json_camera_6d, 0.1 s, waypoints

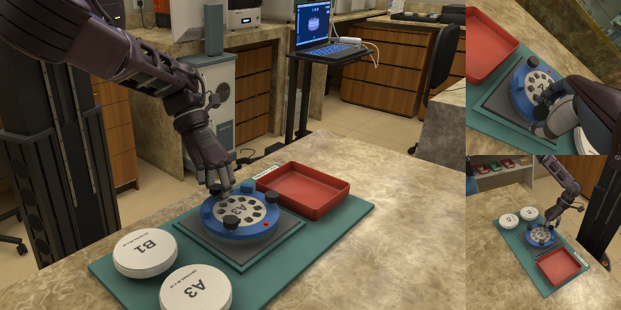R -32 61 684, -1 88 48, 61 38 -69, 32, tips 13 17 105, 20 61 106, 5 62 105, -8 34 55, -18 32 50. Base. Camera 427, 0 -89 -45
{"arm": {"position": [-0.032, 0.061, 0.684], "rotation": [0.789, -0.288, 0.543, 0.615, 0.381, -0.691], "gripper": 0.032, "thumb": [0.013, 0.017, 0.105], "index": [0.020, 0.061, 0.106], "middle": [0.005, 0.062, 0.105], "ring": [-0.008, 0.034, 0.055], "little": [-0.018, 0.032, 0.050]}, "base": [0.000, 0.000, 0.000]}

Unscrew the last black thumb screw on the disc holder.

{"arm": {"position": [-0.030, 0.061, 0.681], "rotation": [0.973, -0.102, 0.209, 0.232, 0.455, -0.860], "gripper": 0.032, "thumb": [0.013, 0.016, 0.105], "index": [0.020, 0.062, 0.106], "middle": [0.005, 0.063, 0.105], "ring": [-0.008, 0.034, 0.055], "little": [-0.018, 0.032, 0.050]}, "base": [0.000, 0.000, 0.000]}
